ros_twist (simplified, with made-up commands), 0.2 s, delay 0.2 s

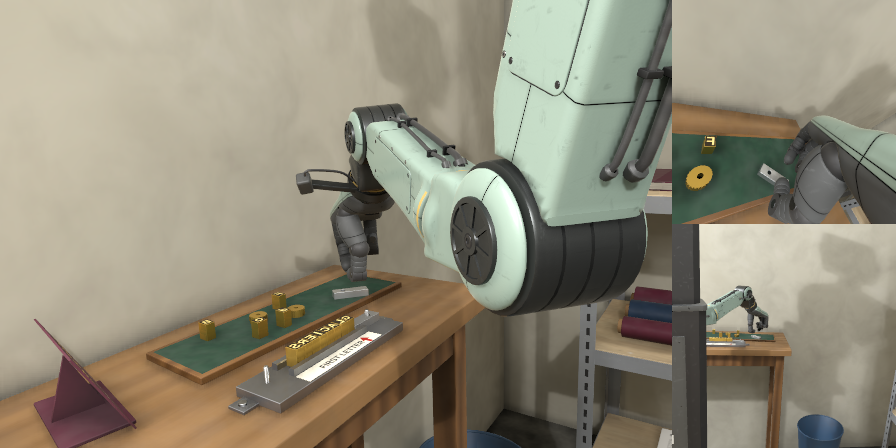R 441 -488 44, 3 -4 -100, 52 -85 5, 12, tips 22 34 129, 23 79 130, 8 52 89, -13 48 80. Base. Camera 153 254 285, 38 -91 -19, -93 -37 -6

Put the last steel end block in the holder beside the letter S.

twist: {linear: {x: 0.012, y: -0.007, z: -0.052}, angular: {x: 0.00, y: 0.00, z: 0.04}}
gripper: {position: 0.012}
thumb: {thumb_x: 0.000, thumb_y: 0.000, thumb_z: 0.000}
index: {index_x: 0.000, index_y: 0.000, index_z: 0.000}
middle: {middle_x: 0.000, middle_y: 0.000, middle_z: 0.000}
ring: {ring_x: 0.000, ring_y: 0.000, ring_z: 0.000}
cmd_vel: {linear: {x: 0.000, y: 0.000}, angular: {z: 0.00}}
